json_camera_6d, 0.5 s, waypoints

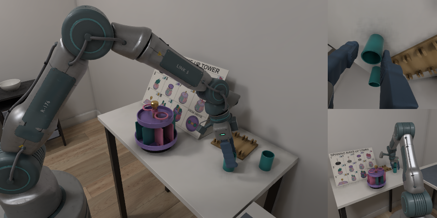R 232 153 781, 35 85 40, 22 -49 85, 51. Base. Camera 1370, -2 -87 -49
{"arm": {"position": [0.232, 0.153, 0.781], "rotation": [-0.911, 0.206, 0.357, 0.221, -0.487, 0.845], "gripper": 0.051}, "base": [0.000, 0.000, 0.000]}

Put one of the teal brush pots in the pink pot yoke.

{"arm": {"position": [0.231, 0.156, 0.781], "rotation": [-0.911, 0.207, 0.357, 0.221, -0.487, 0.845], "gripper": 0.034}, "base": [0.000, 0.000, 0.000]}
